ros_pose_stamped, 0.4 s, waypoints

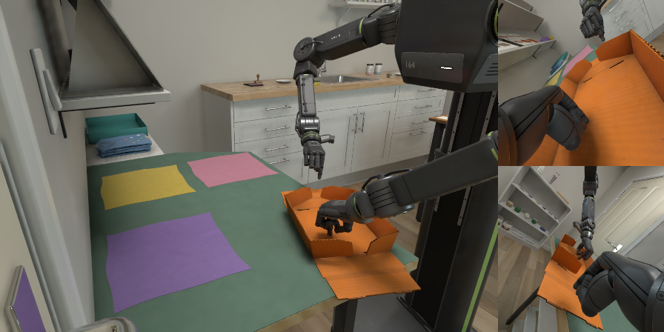R 337 -124 50, 13 44 -89, 25 85 45, 0, tips 18 37 67, 14 40 105, 5 36 63, -8 34 55, -19 32 50. L 423 110 13, 8 -20 -98, -38 90 -21, 0, tips 18 -37 67, 15 -40 104, 5 -36 62, -8 -33 56, -19 -33 51. Base. Camera 768 672 435, -24 -90 -37, -97 26 -1
right_pose: {position: {x: 0.3368, y: -0.1245, z: 0.0501}, orientation: {x: 0.138, y: 0.962, z: 0.231, w: 0.035}}
right_gripper: {position: 0.0000}
right_thumb: {thumb_x: 0.0176, thumb_y: 0.0372, thumb_z: 0.0673}
right_index: {index_x: 0.0144, index_y: 0.0404, index_z: 0.1047}
right_middle: {middle_x: 0.0050, middle_y: 0.0365, middle_z: 0.0626}
right_ring: {ring_x: -0.0083, ring_y: 0.0338, ring_z: 0.0554}
right_little: {little_x: -0.0185, little_y: 0.0325, little_z: 0.0504}
left_pose: {position: {x: 0.4228, y: 0.1098, z: 0.0133}, orientation: {x: -0.196, y: 0.975, z: -0.105, w: 0.021}}
left_gripper: {position: 0.0000}
left_thumb: {thumb_x: 0.0178, thumb_y: -0.0372, thumb_z: 0.0674}
left_index: {index_x: 0.0146, index_y: -0.0398, index_z: 0.1043}
left_middle: {middle_x: 0.0049, middle_y: -0.0362, middle_z: 0.0624}
left_ring: {ring_x: -0.0083, ring_y: -0.0333, ring_z: 0.0555}
left_little: {little_x: -0.0186, little_y: -0.0326, little_z: 0.0506}
base: {forward: 0.0000, left: 0.0000, turn_left: 0.000}

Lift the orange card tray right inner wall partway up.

right_pose: {position: {x: 0.3276, y: -0.1279, z: 0.0484}, orientation: {x: 0.101, y: 0.965, z: 0.242, w: 0.023}}
right_thumb: {thumb_x: 0.0180, thumb_y: 0.0375, thumb_z: 0.0675}
right_index: {index_x: 0.0142, index_y: 0.0404, index_z: 0.1050}
right_middle: {middle_x: 0.0050, middle_y: 0.0371, middle_z: 0.0621}
right_ring: {ring_x: -0.0084, ring_y: 0.0338, ring_z: 0.0551}
right_little: {little_x: -0.0189, little_y: 0.0322, little_z: 0.0513}
left_pose: {position: {x: 0.4224, y: 0.1102, z: 0.0078}, orientation: {x: -0.196, y: 0.975, z: -0.103, w: 0.021}}
left_thumb: {thumb_x: 0.0178, thumb_y: -0.0373, thumb_z: 0.0674}
left_index: {index_x: 0.0156, index_y: -0.0358, index_z: 0.1029}
left_ring: {ring_x: -0.0083, ring_y: -0.0333, ring_z: 0.0554}
left_little: {little_x: -0.0191, little_y: -0.0327, little_z: 0.0508}
base: {forward: -0.0001, left: 0.0001, turn_left: 0.000}
